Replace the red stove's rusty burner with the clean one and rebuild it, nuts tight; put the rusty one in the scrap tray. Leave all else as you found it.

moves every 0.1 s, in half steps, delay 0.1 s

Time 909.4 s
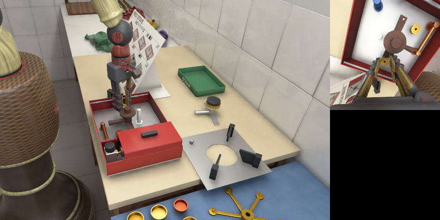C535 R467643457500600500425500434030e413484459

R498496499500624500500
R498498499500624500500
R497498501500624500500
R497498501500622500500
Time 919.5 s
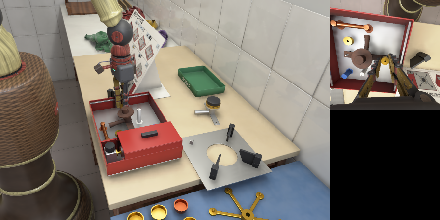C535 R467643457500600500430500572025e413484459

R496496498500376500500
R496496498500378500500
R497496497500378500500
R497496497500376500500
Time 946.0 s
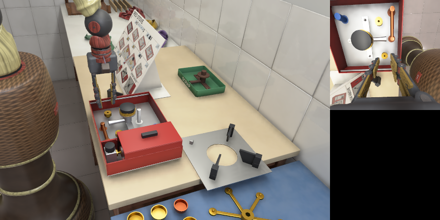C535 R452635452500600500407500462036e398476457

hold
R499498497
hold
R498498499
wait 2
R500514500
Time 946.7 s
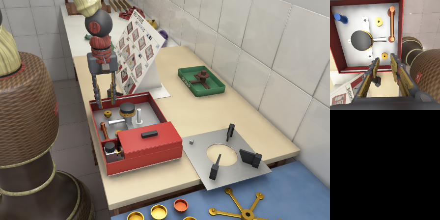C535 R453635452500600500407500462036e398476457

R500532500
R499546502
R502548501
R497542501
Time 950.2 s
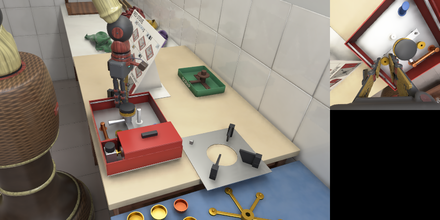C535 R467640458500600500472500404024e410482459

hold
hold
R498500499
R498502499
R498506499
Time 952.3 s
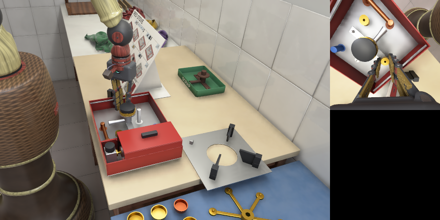C535 R467643457500600500418500557024e413484459

R500498500500622500500
R500498500500622500500
R500498500501624498500
R500498500501624498500
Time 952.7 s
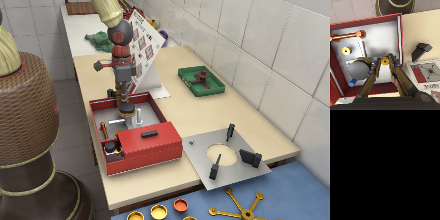C535 R467643457500600500493500600024e413484459

R500500500500624500490
R500500500500624500500
R500500500500624500500
R500500500498624499500
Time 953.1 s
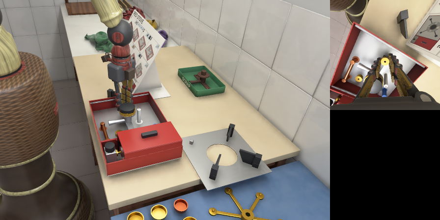C535 R467643458499600500573500568024e413484459

R500500500498624499500
R500500500500622500500
R500500500501624498500
R500500500501624498500
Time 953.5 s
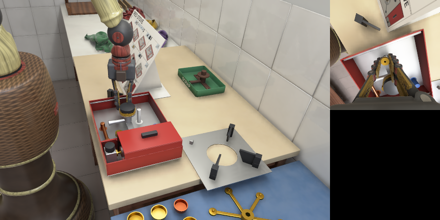C535 R467643458499600500600501497024e413484459

R500500500500624500500
R501500498500624500500
R501500498498622499500
R501500498498614499500
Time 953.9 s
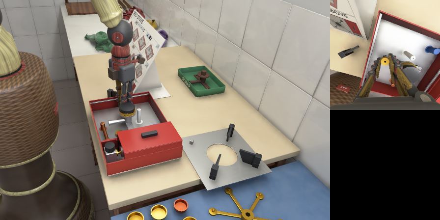C535 R467644458500600500551500414024e413484459

R500500500500574500500
R500498500500530500500
hold
hold
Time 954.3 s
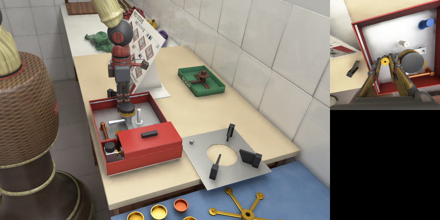C535 R467644458500600500520500402024e413484459

R498496499500500500500
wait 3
R498498499500500500510
R498498499500498500507
hold
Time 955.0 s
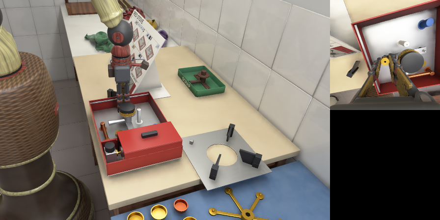C535 R467644458500600500520500402024e413484459

hold
hold
R498498499
R498498499501498498500
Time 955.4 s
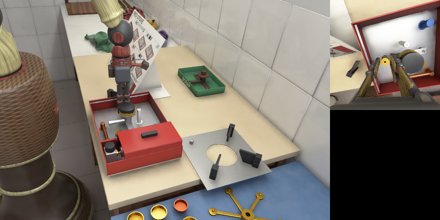C535 R467644458499600500521500402031e413484459

R498498499501460498500
R498498499500412500500
R498498499498384499500
R498496499500378500500
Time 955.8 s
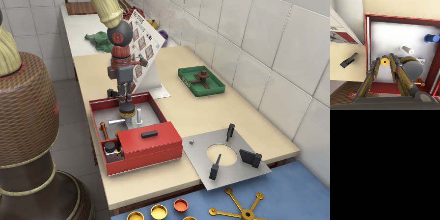C535 R467644458500600500566500425031e413484459

R498496499500376500500
R501496498500376500500
R498498499500378500500
R498498499500378500500
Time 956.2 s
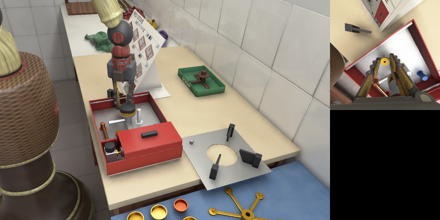C535 R467644458500600500600500504031e413484459

R498498499500376500500
R498496499500376500500
R498496499500376500500
R498496499500378500500
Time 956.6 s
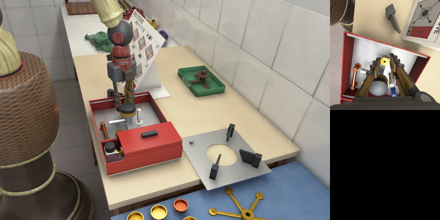C535 R467644458500600500559500581031e413484459

R498498499500378500500
R498498499500376500500
R498498499500376500500
R498496499500376500500
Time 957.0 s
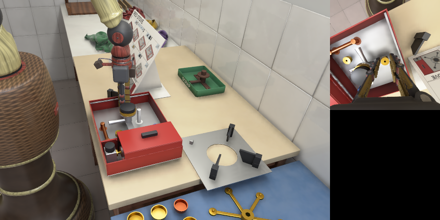C535 R467644458500600500475500597031e413484459

R498496499500378500500
R498498499500378500500
R498498499500376500500
R498498499500376500500
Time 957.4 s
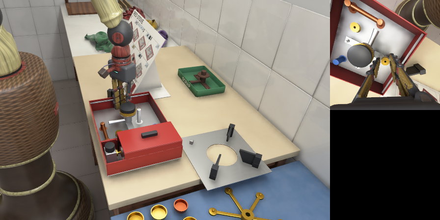C535 R467644458500600500409500541031e413484459

R498496499500376500500
R498496499500378500500
R498496499500378500500
R498498499501376498500
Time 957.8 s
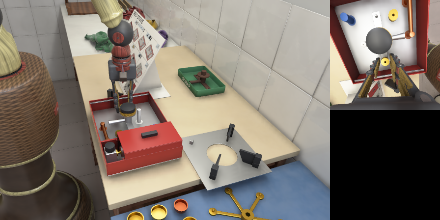C535 R467644457499600500410499455031e413484459

R497498501501376498500
R497498501500380500490
R498496499500416500500
R498496499500464500500
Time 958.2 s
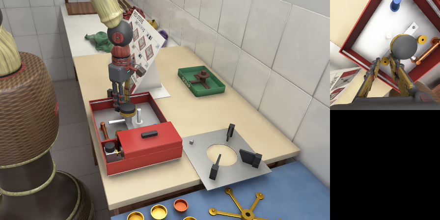C535 R467644458500600500469500405031e413484459

hold
hold
R498498499
hold
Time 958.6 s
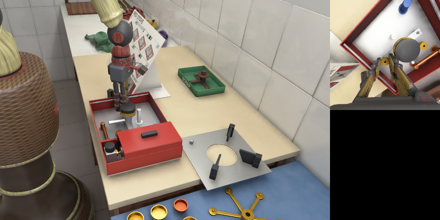C535 R467644458500600500472500404025e413484459

hold
R498498499500504500496
R498498499500540500500
R498498499500586500500
R498498499500616500500
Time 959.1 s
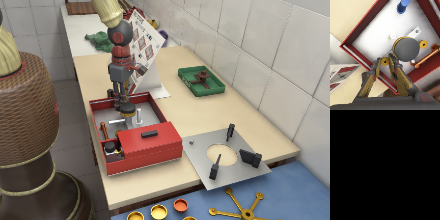C535 R467644458500600500454500411024e413484459

R498498499500622500500
R498498499500624500500
R498498499500624500500
R498498499500624500500
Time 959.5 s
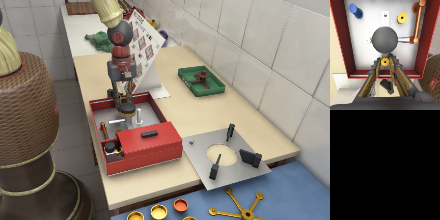C535 R467644457500600500402500479024e413484459

R498498499500624500500
R500498500500624500500
R500498500500622500500
R500498500500622500500
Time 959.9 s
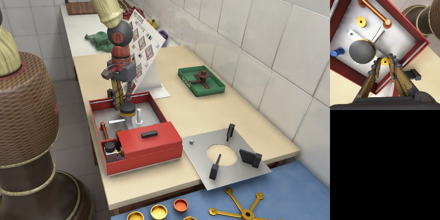C535 R467644457500600500422500563024e413484459

R500498500500624500500
R500498500500624500500
R500498500500624500500
R500498500500624500500
